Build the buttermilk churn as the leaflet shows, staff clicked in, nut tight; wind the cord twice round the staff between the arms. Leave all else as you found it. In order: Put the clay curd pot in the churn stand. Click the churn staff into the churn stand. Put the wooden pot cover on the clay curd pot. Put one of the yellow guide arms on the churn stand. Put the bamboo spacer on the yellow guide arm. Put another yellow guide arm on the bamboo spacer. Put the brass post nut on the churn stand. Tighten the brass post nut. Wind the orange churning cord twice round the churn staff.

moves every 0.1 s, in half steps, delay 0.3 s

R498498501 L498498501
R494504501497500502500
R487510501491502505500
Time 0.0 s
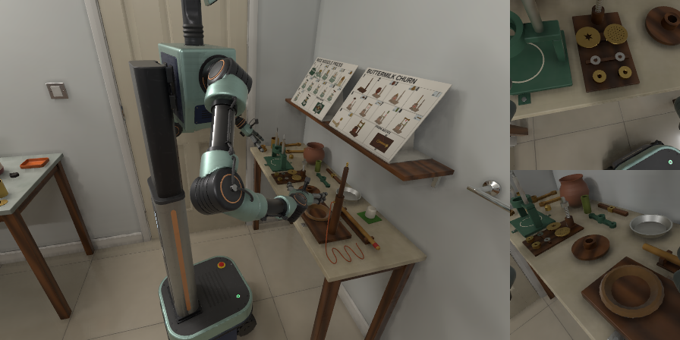C529 R551641464538529588590511457126t500425646i512574647m488574647e476582371 L508642580568573498501496400126t500575645i512426647m488426647e395607554

R477516499485502511500
R467524498483504514500
R463528496481504515500
R461530492482504517500
R458530491480506518500
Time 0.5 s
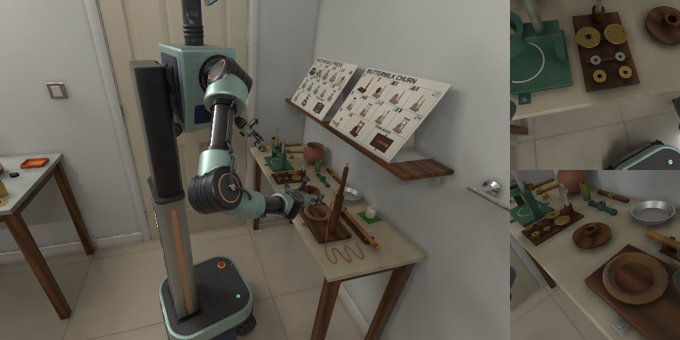C529 R547645464537540584588513455126t500425646i512574647m488574647e473581371 L508642580568573498501496400126t500575645i512426647m488426647e395607554

R456530488479508519500
R458528487480508518500
R458526487479508519500
R462520489479510519500
R466516489478510517500
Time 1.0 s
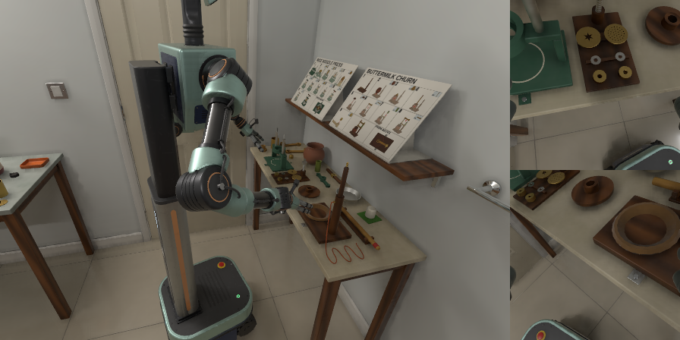C529 R536654461534559573583518447126t500425646i512574647m488574647e467580370 L508642580568573498501496400126t500575645i512426647m488426647e395607554

R466514489475512517500
R460510486466518517500
R455504482459526516500
R456496479457530513500
R461490480464528509500
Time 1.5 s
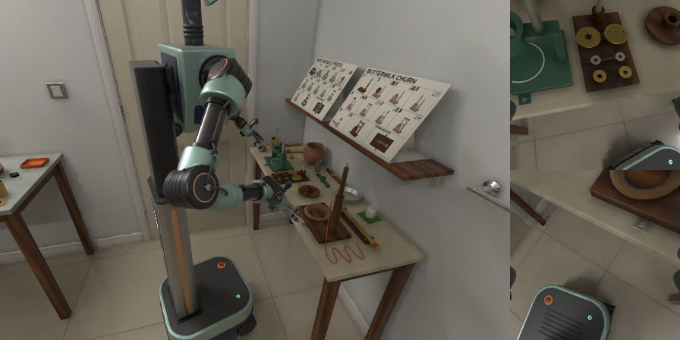C529 R526659458530579553573517434126t500425646i512574647m488574647e458582374 L508642580568573498501496400126t500575645i512426647m488426647e395607554

R473490485473520506500
R484492488483512503500
R494496494492506502500
hold
L501500497
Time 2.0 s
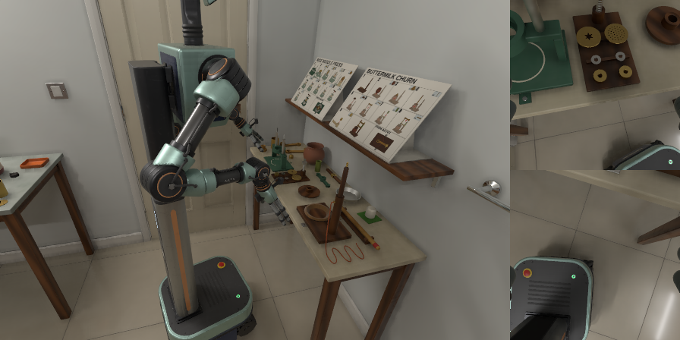C529 R517658453531592522556501417126t500425646i512574647m488574647e436588394 L508642581568573498501496400126t500575645i512426647m488426647e395607554

hold
B500499499
B500496491
B500491478
B500484463
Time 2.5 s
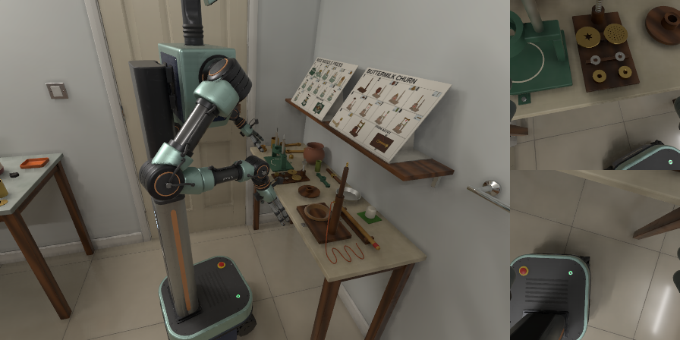C529 R517658452531593521555500417126t500425646i512574647m488574647e436588395 L508642580568573498501496400126t500575645i512426647m488426647e395607554

B500478450
B500472438
B500469431
B500468427
B500469427
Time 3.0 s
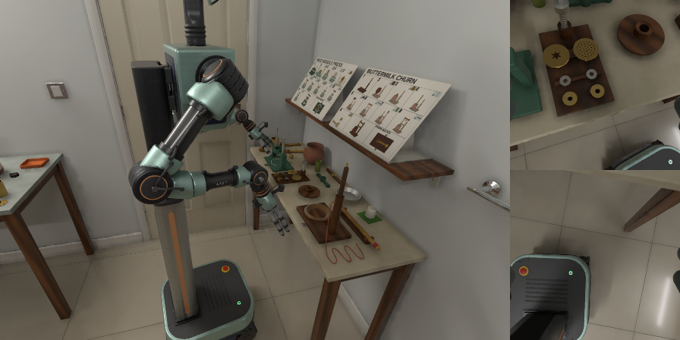C529 R517657433534593516543500409126t500425646i512574647m488574647e428588388 L526642561567573488487495401126t500575645i512426647m488426647e410607551

L497498502 B499469428
B499472436
B500476444
B500481456
B500487470
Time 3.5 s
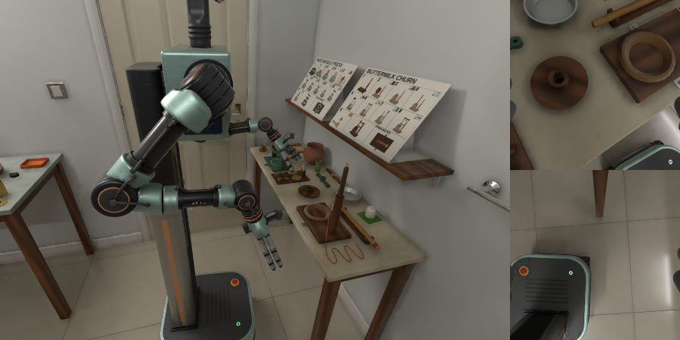C529 R509658398537593507518501402126t500425646i512574647m488574647e411588378 L552642518561573471461496408126t500575645i512426647m488426647e437607540

B500493485
hold
hold
hold
hold
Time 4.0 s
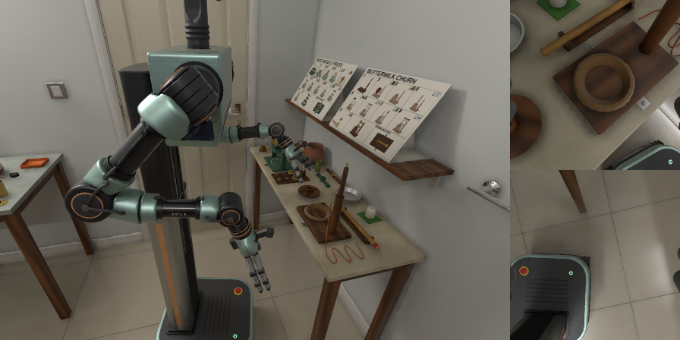C529 R503658385537593504508501400126t500425646i512574647m488574647e404588375 L557642501558573465453496412126t500575645i512426647m488426647e445607534

hold
hold
R500506500 L500504500
R498518501e500518500 L500518500e500518500
R498534501e499536498 L500536500e500536500
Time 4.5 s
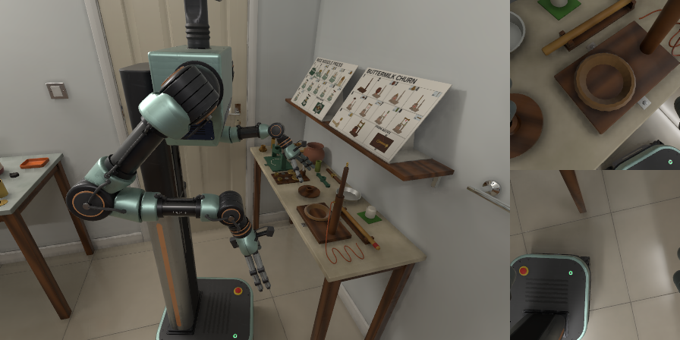C529 R503658386537593503508500400126t500425646i512574647m488574647e404588375 L557642502558573465453496412126t500575645i512426647m488426647e445607534

R500546500e500546500 L500548500e499546498
R500552500e502546503 L500550500e498544497
R500548500e501544502 L499546498e498542497
R500540500e500542500 L497542499e499542498
R500540500e499542498 L498540501e500542500
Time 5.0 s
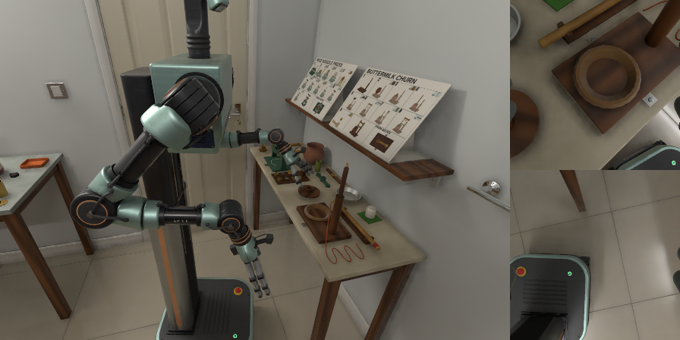C529 R503668386537593503508500400126t500425646i512574647m488574647e404597376 L558652502559573465453496412126t500575645i512426647m488426647e445616533

R499538498e499542498 L500538500e501542502
R499528498e499538494 L500528500e503540505
R500512500e499522494 Le501524506
hold
hold
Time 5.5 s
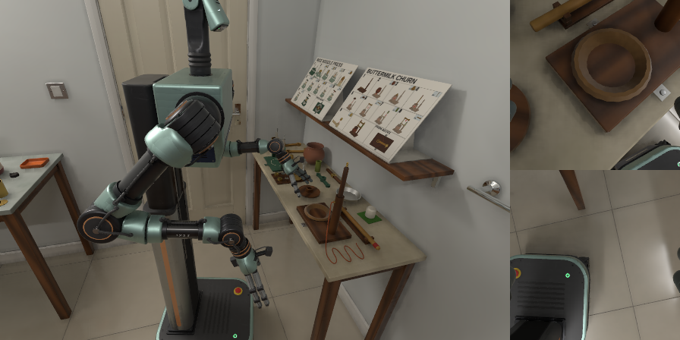C529 R503678386537593503508500400126t500425646i512574647m488574647e404608375 L557662502558573465453496412126t500575645i512426647m488426647e445627534

hold
hold
L504498511503498501500
L509494527504494502500
L516488553505488502500
L522482575508484502500
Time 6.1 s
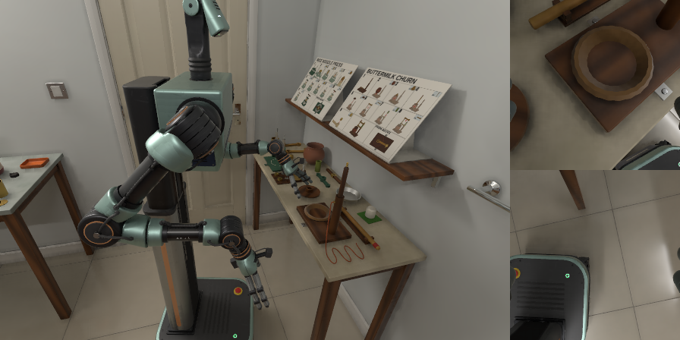C529 R503678386537593503508500400126t500425646i512574647m488574647e404609375 L557662502558573465453496412126t500575645i512426647m488426647e446628535

L526478591509480504500
L527476597509476504500
L527476597509474504500
L526476595510474501500
L526476595509472500500
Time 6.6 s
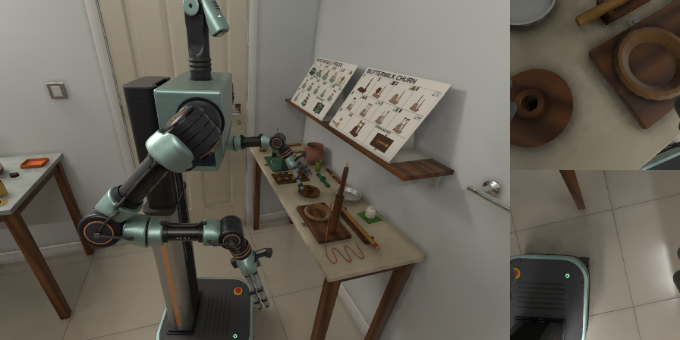C529 R503678386537593503508500400126t500425646i512574647m488574647e404609375 L563658521560577478466500406126t500575645i512426647m488426647e452619554

L525478596507472501500
L526480598506472499500
L526482598505470497500
L523486597502470496500
L522488600502470495500
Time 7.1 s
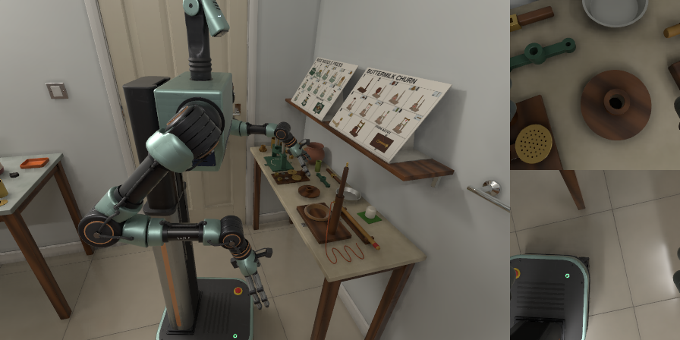C529 R503678386537593503508500400126t500425646i512574647m488574647e404609375 L570653547562579499489507401126t500575645i512426647m488426647e458605570

L521492598501470493500
L520496601502470492500
L520498601501470490500
L519498599499470489500
L517498599499470489500
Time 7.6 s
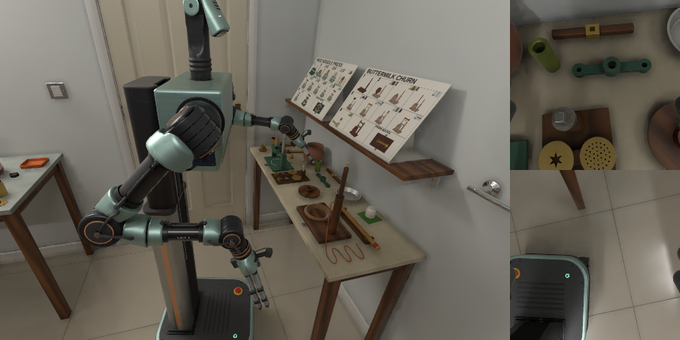C529 R503678386537593503508500400126t500425646i512574647m488574647e404609375 L577650574563576517517508402126t500575645i512426647m488426647e462597576

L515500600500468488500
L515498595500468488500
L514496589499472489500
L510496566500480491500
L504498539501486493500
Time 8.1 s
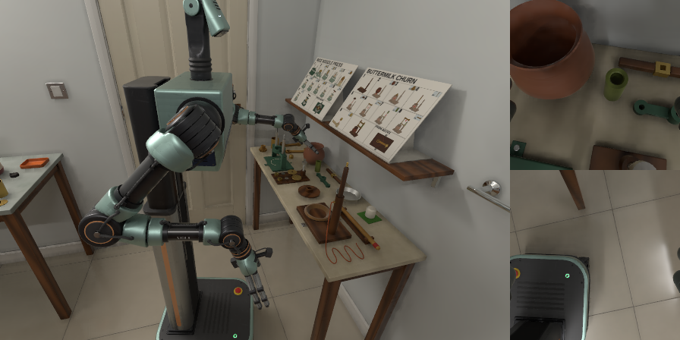C529 R503678386537593503508500400126t500425646i512574647m488574647e404609375 L582650602563570534544503410126t500575645i512426647m488426647e467598575

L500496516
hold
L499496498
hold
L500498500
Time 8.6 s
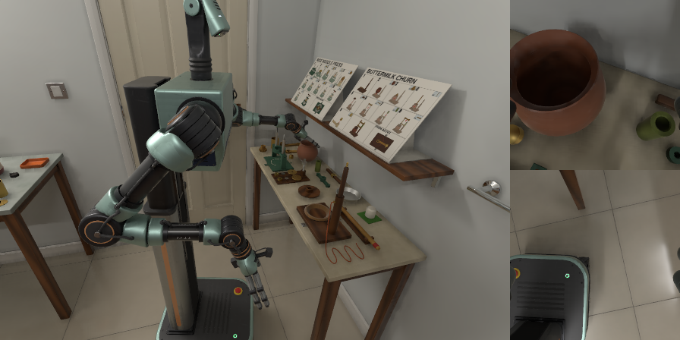C529 R503678386537593503508500400126t500425646i512574647m488574647e404609375 L583650615561567542556500417126t500575645i512426647m488426647e471599573

L494498510499502503500
L488498523498504505500
L482504542499508507500
L480512555497510506500
L490520552496508505500
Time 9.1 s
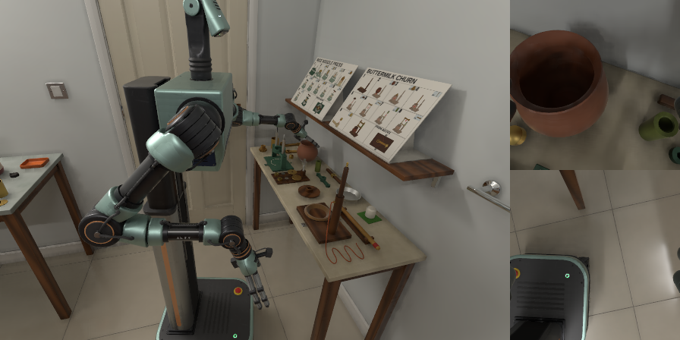C529 R503678386537593503508500400126t500425646i512574647m488574647e404609375 L582650618561568541555501417126t500575645i512426647m488426647e471598574

L503526542496506505500
L517530525
L523528517
L523526512
L520524511
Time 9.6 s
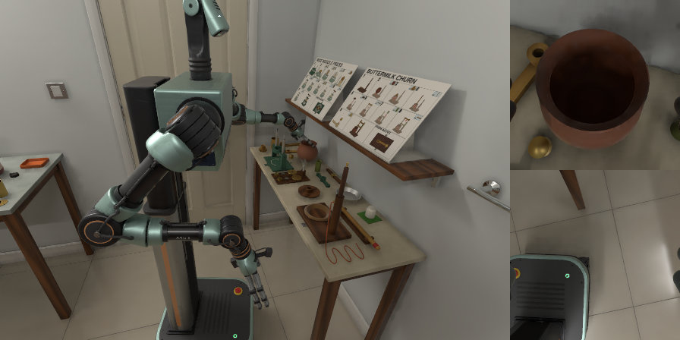C529 R503678386537593503508500400126t500425646i512574647m488574647e404609375 L582656630560572534549500413126t500575645i512426647m488426647e478599573

L516518507
L509510504
L503502501
hold
hold
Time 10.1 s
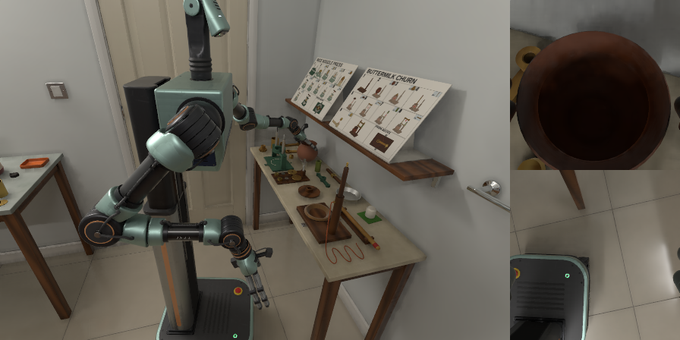C529 R504678386537593503508500400126t500425646i512574647m488574647e404609375 L587663632560572534549500413126t500575645i512426647m488426647e489601567

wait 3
L498494497
hold
hold
L497496499
hold
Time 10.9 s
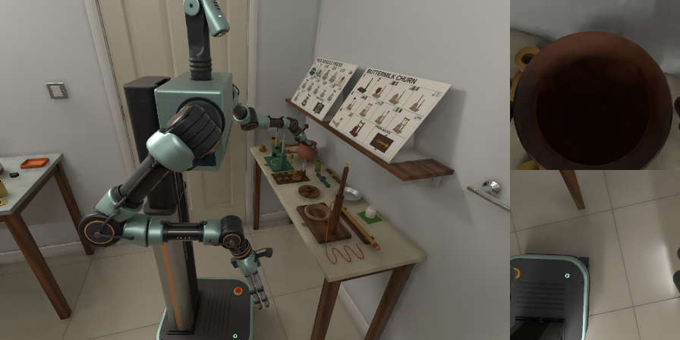C529 R503678386537593503508500400126t500425646i512574647m488574647e404609375 L587663632560572535550500413126t500575645i512426647m488426647e489601567

Lt500496500i500504500m500504500
Lt500488500i500512500m500512500
Lt500488500i500512500m500512500
Lt500490500i500511500m500511500
Lt500493500i500511500m500498500
L498496497499500498500t500495500i500510500
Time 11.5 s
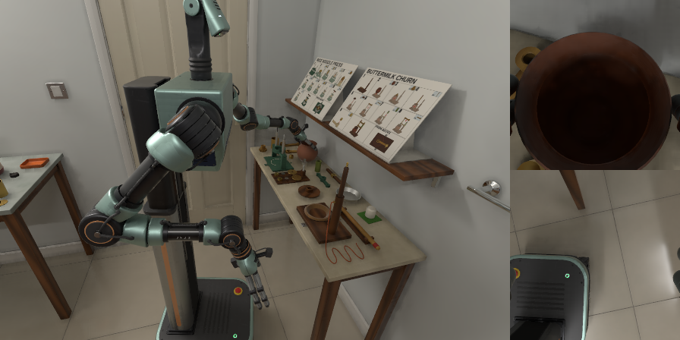C529 R503678386537593503508500400126t500425646i512574647m488574647e404609375 L587662632560572535550501413111t500565646i512437647m488436647e489601567

Lt500495500i500499500
Lt500499501i500504501m500507501
Lt500484502i500516501m500520502
L499496498t500470500i500530499m500530502
Lt500464498i500532498m500531501
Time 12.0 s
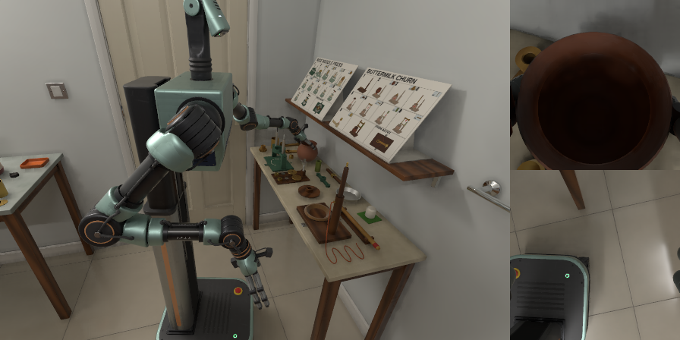C529 R503678386537593503508500400126t500425646i512574647m488574647e404609375 L587662632560572534550500413103t500558646i512442647m488435647e489601567

Lt500463496i500533497m500533500
hold
Lt500464497
hold
L498494497
L498488497
L494478494
L492462486
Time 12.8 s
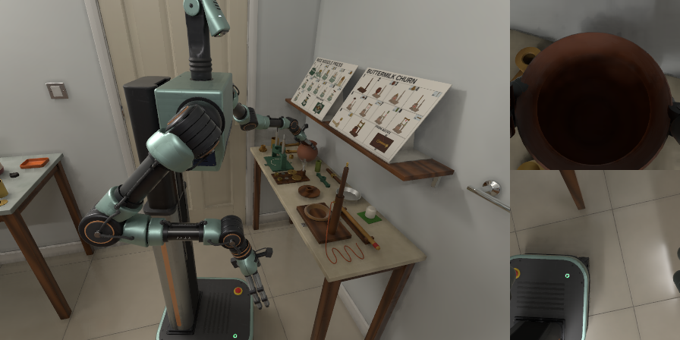C529 R503678386537593503508500400126t500425646i512574647m488574647e404609375 L587663632560572535550500413097t500556646i512445647m488438647e489601567

L487450477
L483442466
L476444458500498500500
L470454455501492497500
L463460454501486497500
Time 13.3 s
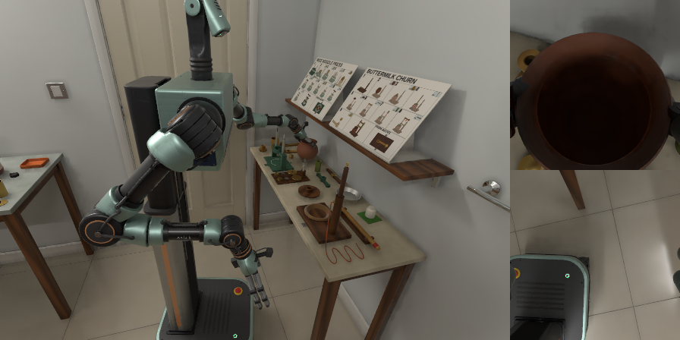C529 R504678386537593503508500400126t500425646i512574647m488574647e404609375 L586656629560572535550500413097t500556646i512445647m488438647e480599572

L454466448501480497500
L449466439501474497500
L455458424501474497500
L467448417501480497500
L482440411
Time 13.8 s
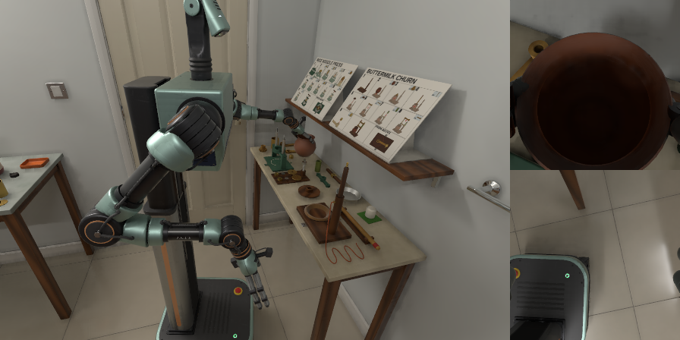C529 R504678386537593503508500400126t500425646i512574647m488574647e404609375 L576646617557571543560500420097t500556646i512445647m488438647e465588581

L492438408500500500500
L500438406500506500500
L502440402500510500500
L505442399501514502500
L505448399501516502500
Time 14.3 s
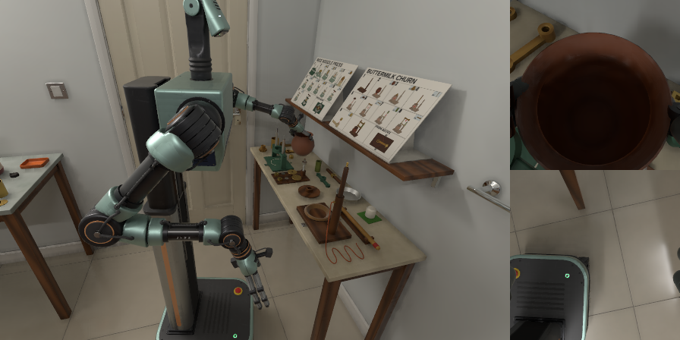C529 R503678386537593503508500400126t500425646i512574647m488574647e404609375 L570633595553569549568499427097t500556646i512445647m488438647e464576585

L504456397500520500500
L503464395500524500500
L501474392500526500500
L499484388500528500500
L495496390500532500500
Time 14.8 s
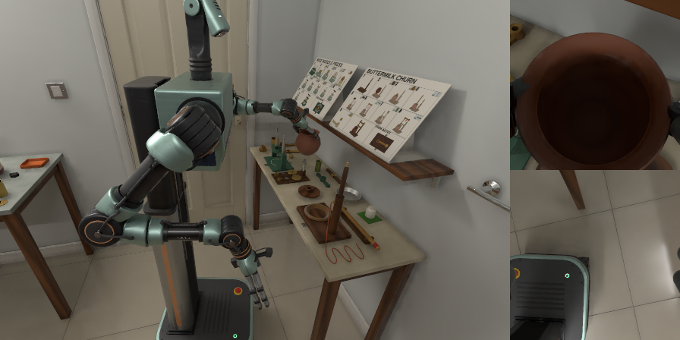C529 R504678386537593503508500400126t500425646i512574647m488574647e404609375 L572620568559570540557500418097t500556646i512445647m488438647e467594577

L494504391500536500500
L493510394500540500500
L493514394498544501500
L498514395498548501500
L503512400500554500500
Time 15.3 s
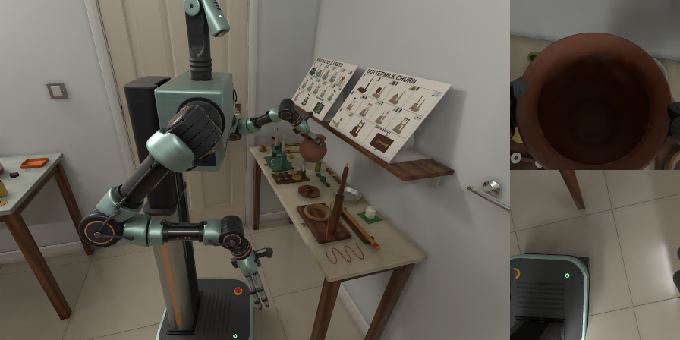C529 R504678386537593503508500400126t500425646i512574647m488574647e404609375 L572619539568570522530500405097t500556646i512445647m488438647e470619554

L510506407500558500500
L515504413499558503500
L515516420499556503500
L509534426500556500500
L499556434500550500500
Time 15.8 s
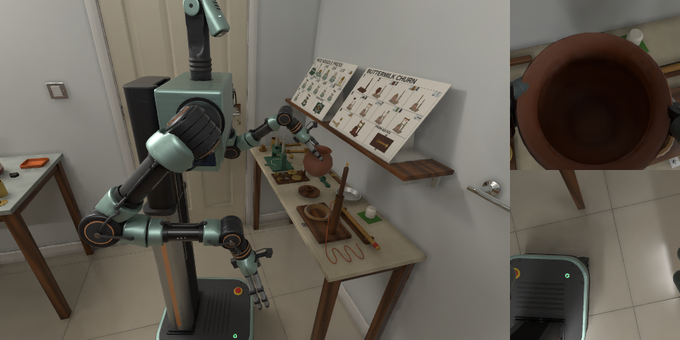C529 R503678386537593503508500400126t500425646i512574647m488574647e404609375 L573623512569571488483501401097t500556646i512445647m488438647e472628536

L492572440500544500500
L486582443498538501500
L485580449498534501500
L487562461499526498500
L492538477499516498500
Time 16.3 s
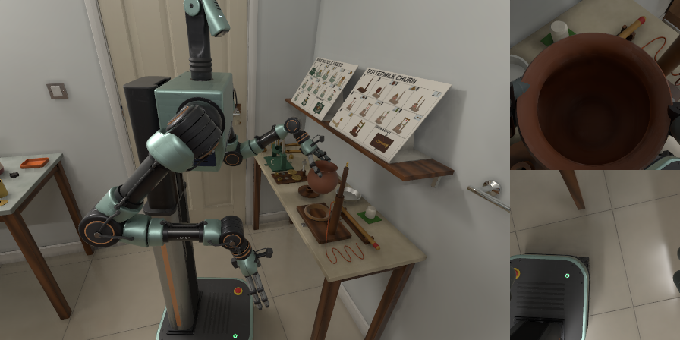C529 R504678386537593503508500400126t500425646i512574647m488574647e404609375 L574637493556572459441500419097t500556646i512445647m488438647e471632524

L493518488500508500500
hold
hold
hold
hold
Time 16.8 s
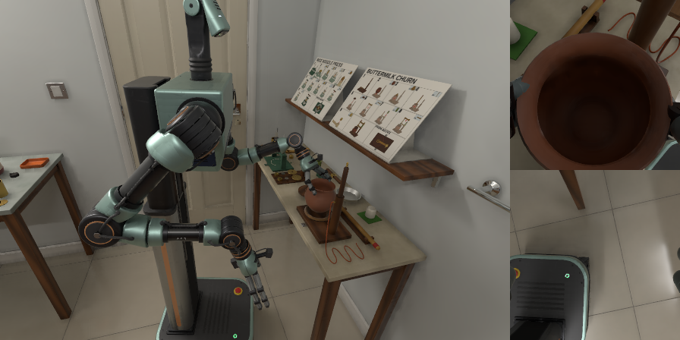C529 R504678386537593503508500400126t500425646i512574647m488574647e404609375 L572650485549572450428500430097t500556646i512445647m488438647e469633518

hold
L498496504
hold
hold
hold
L497500499
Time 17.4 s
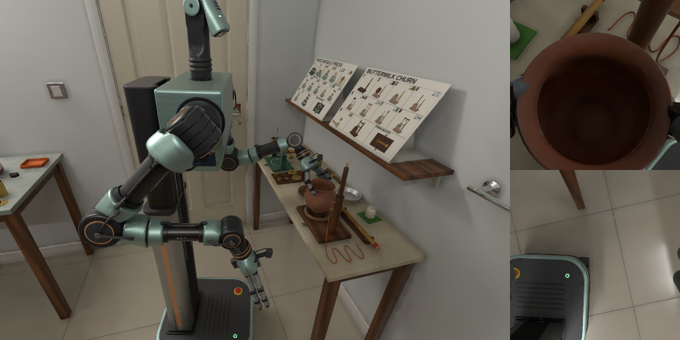C529 R504678386537593503508500400126t500425646i512574647m488574647e404609375 L572650486549572450428500430097t500556646i512445647m488438647e468633519

L499506498
L500512500499500498500
L500518500
L498518501501500497500
L497516499
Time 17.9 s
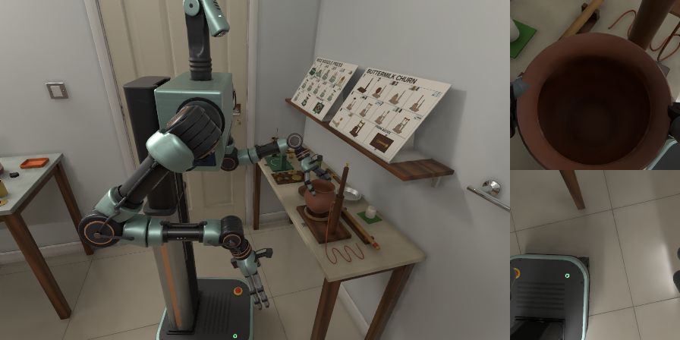C529 R503678386537593503508500400126t500425646i512574647m488574647e404609375 L572652485549571450429500430097t500556646i512445647m488438647e468633519

L497514499499500498500
L499510498
L498506501
L498502501
hold
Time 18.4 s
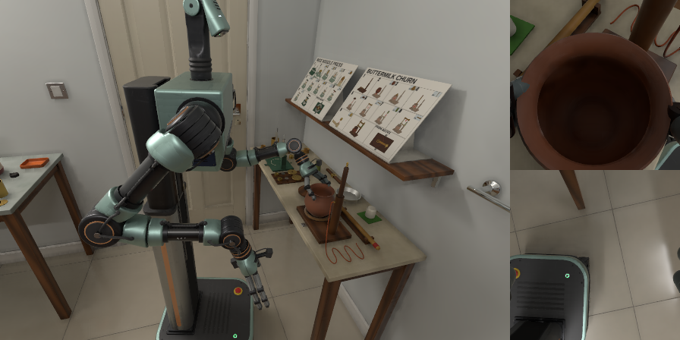C529 R503678386537593503508500400126t500425646i512574647m488574647e404609375 L573657485550571450428501430097t500556646i512445647m488438647e466633518

hold
L498500501t500482501i500517501m500517502
Lt500501500i500500501m500500501
Lt500501500i500499500m500499500
Lt500502500i500498500m500498500
Lt500502500i500498500m500497500
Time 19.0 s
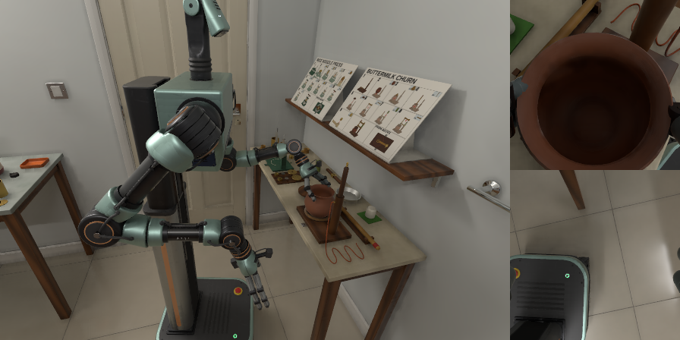C529 R503678386537593503508500400126t500425646i512574647m488574647e404609375 L573658485550571450429501430100t500558646i512444647m488437647e466633518

Lt500508500i500491500m500493500
Lt500516500i500482499m500490500
Lt500513500i500486500m500493500
hold
hold
Li500501500
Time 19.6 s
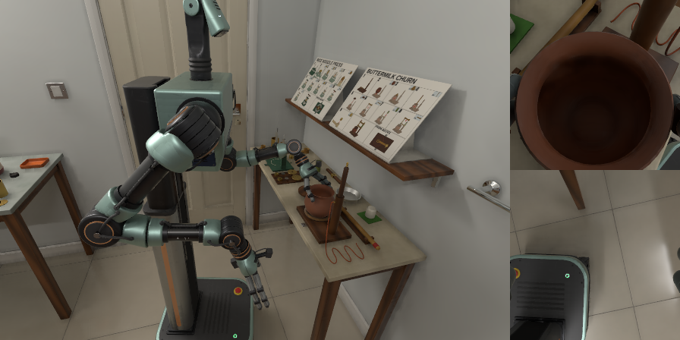C529 R503678386537593503508500400126t500425646i512574647m488574647e404609375 L573658485550571450429501430126t500572646i512429647m488427646e466633518

hold
hold
hold
L493494504t500491500i500508500m500509500
L487486510t500488500i500512500m500513500
L479472519t500489500i500511500m500511500
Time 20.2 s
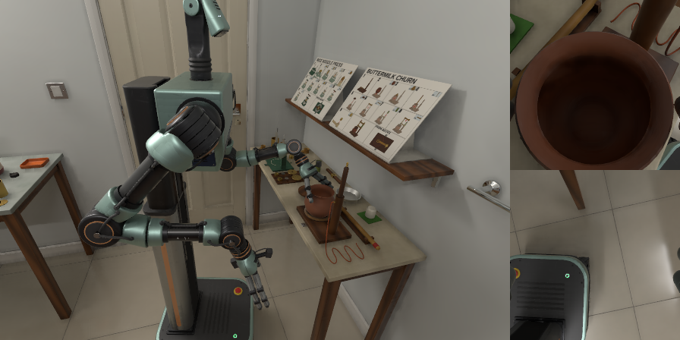C529 R503678386537593503508500400126t500425646i512574647m488574647e404609375 L573658485550571450429501430126t500575645i512426647m488425646e466633518

L470462528t500492500i500511500m500511500
L460456532503502501500t500493500i500511500m500511500
L450452533506502503500t500494500i500511500m500511500
L436454529512504505500t500494500i500511500m500511500
L429458524514506504500t500493500i500511500m500511500
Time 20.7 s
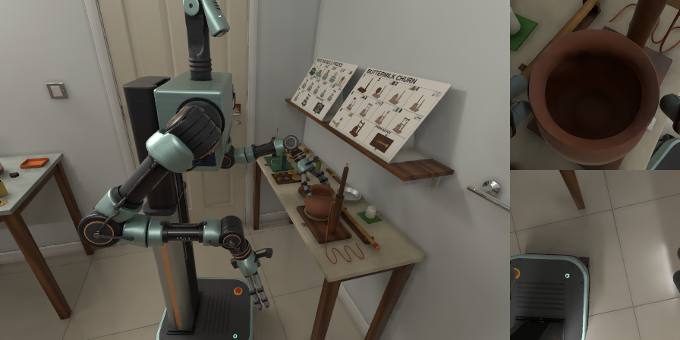C529 R503678386537593503508500400126t500425646i512574647m488574647e404609375 L568652490550571450429501430102t500561646i512442647m488442647e462631529

L441468517511506503500t500493500i500511500m500511500
L459480512509504504500t500492500i500511500m500512500
L480492505t500491500i500512500m500512500
Lt500491500i500512500m500512500
Lt500491500i500512500m500512500
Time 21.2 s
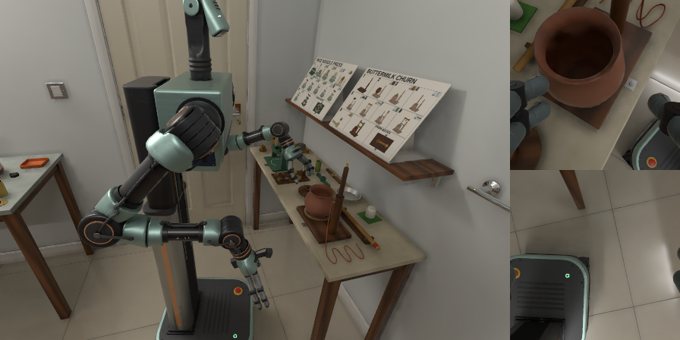C529 R503678386537593503508500400126t500425646i512574647m488574647e404609375 L552641497546577456426506433075t500551646i512458647m488459647e455624546

Lt500490500i500507500m500506500
Lt500489500i500506500m500506500
Lt500488500i500504500
Lt500497499i500502499m500502499
Lt500490497i500509498m500509498
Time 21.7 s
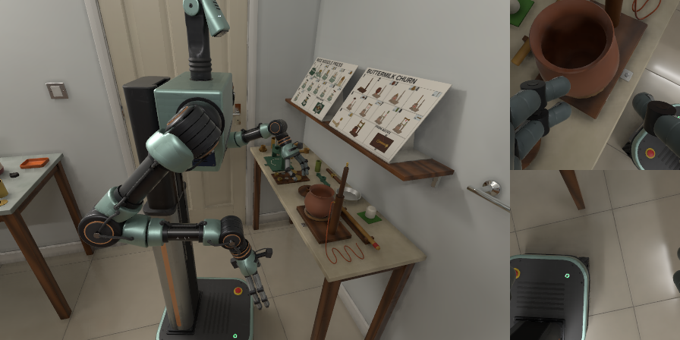C529 R503678386537593503508500400126t500425646i512574647m488574647e404609375 L550641497545578456425506434046t500537646i512474647m488474647e454624547

Lt500495500i500501500m500501500
Lt500490498i500506499m500506499
Lt500481493i500513495m500513495
Lt500501501i500497501m500497501
Li500493502m500493502 B500498500
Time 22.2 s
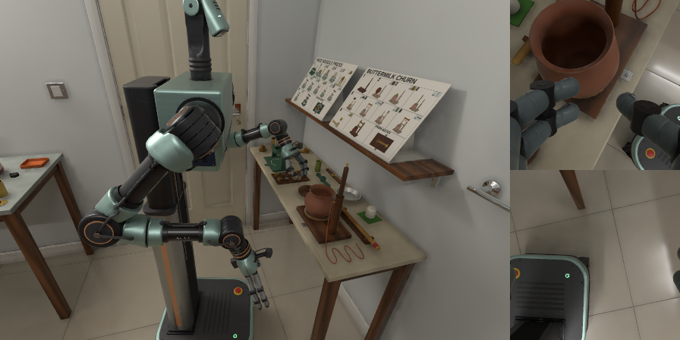C529 R503678386537593503508500400126t500425646i512574647m488574647e404609375 L550641497545578456425506434027t500524645i512480646m488480646e454624547

Lt500510504 B502491500
L499498498502500499500 B503480500
L502498495 B505469500
B506459499
B508451499
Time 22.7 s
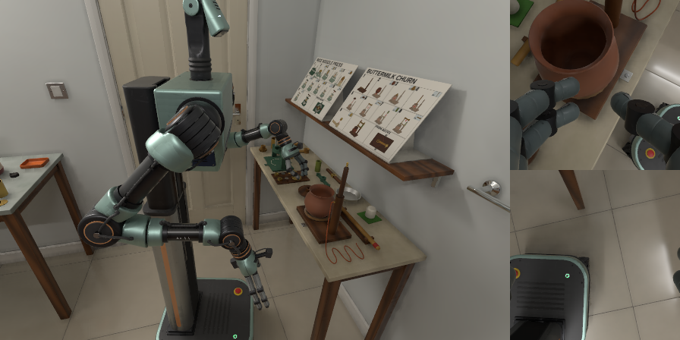C529 R504678384537593503508500400126t500425646i512574647m488574647e405609372 L551641496545578456425506434027t500523645i512478647m488478647e455624543

B509444499
B510439500
B511435499
B511432499
B511432499
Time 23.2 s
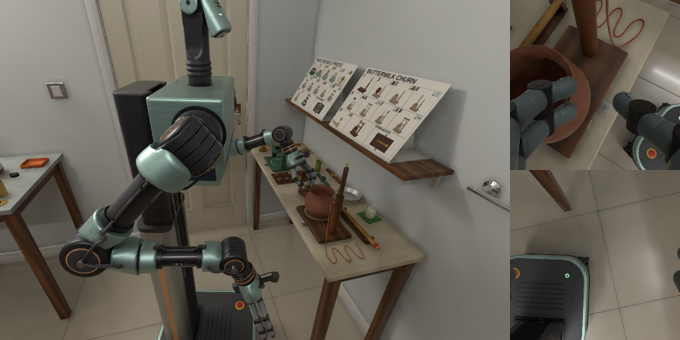C529 R507678359537593503508500400126t500425646i512574647m488574647e409609345 L555641470545578457425506434029t500523646i512478647m488478647e459624516

B510433500
B510437500
B509442499
B508448499
B507455500
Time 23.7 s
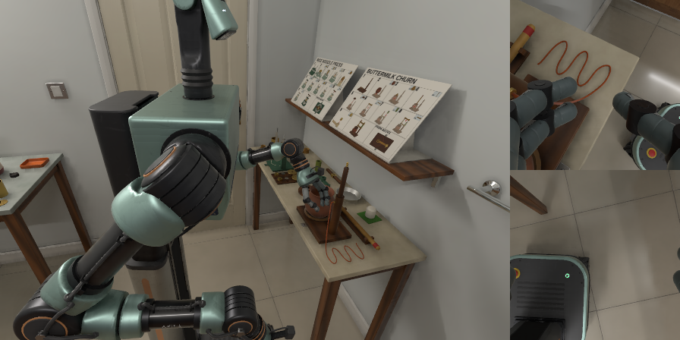C529 R513678322537593503508501400126t500425646i512574647m488574647e414609309 L560641433545578457425507434029t500523646i512478647m488478647e465624480

B506465500
B504476499
B502486499
hold
hold
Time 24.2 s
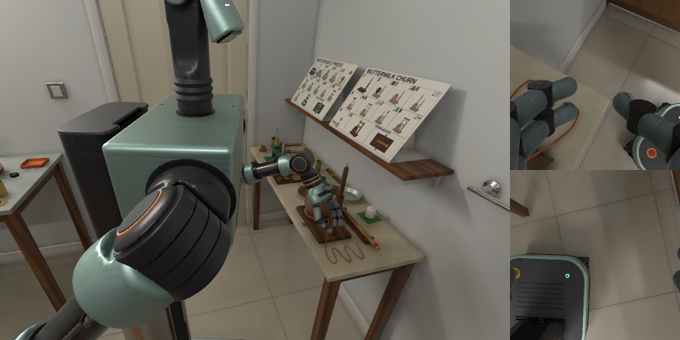C529 R516679298537593504507501400126t500425646i512574647m488574647e417609288 L564641409545578457425507434029t500523646i512478647m488478647e468624459

hold
hold
hold
L507502505505500502500
L519508517513502502500
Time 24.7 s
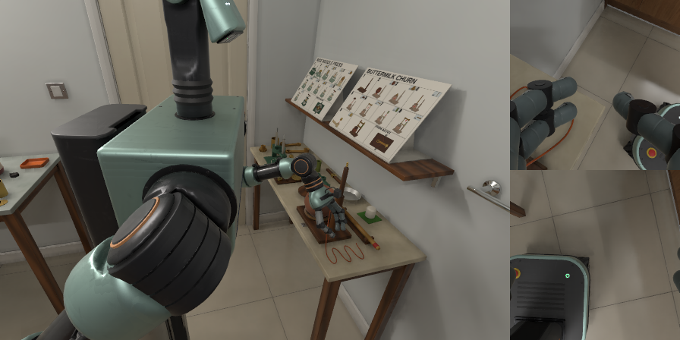C529 R516678297537593503507500400126t500425646i512574647m488574647e417609286 L564641408545578456425506434029t500523646i512478647m488478647e468624457

L538520534524504502500
L554528547534506504500
L563532554541508507500
L567534558544508509500
L567534558544508509500
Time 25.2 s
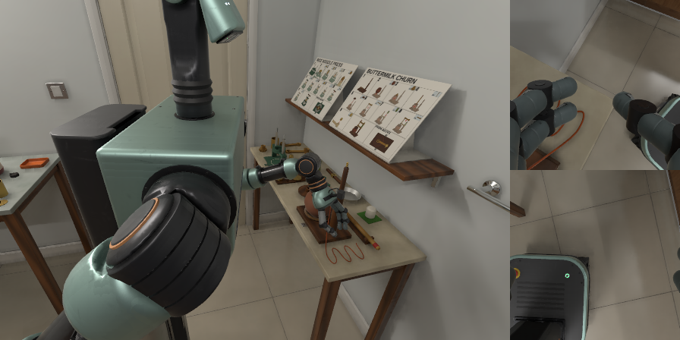C529 R516678296537593503507500400126t500425646i512574647m488574647e417609286 L570644413543583466424513437029t500523646i512478647m488478647e476628450

L567534561545510511500
L568534563546510513500
L567534561545510514500
L568536560543510515500
L568536560542510518500
